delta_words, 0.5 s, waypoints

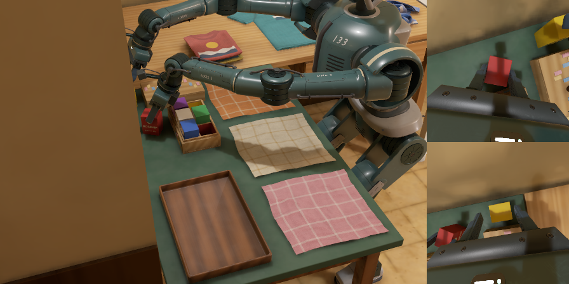R -313 951 1510, -45 88 -14, -31 -1 95, 69. L -220 994 1360, -45 89 10, 22 1 97, 45. Base. Camera 1062, -2 63 77, 100 3 0

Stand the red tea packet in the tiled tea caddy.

L right 2 up 43 near 1 cw 2 close 1 B500500500
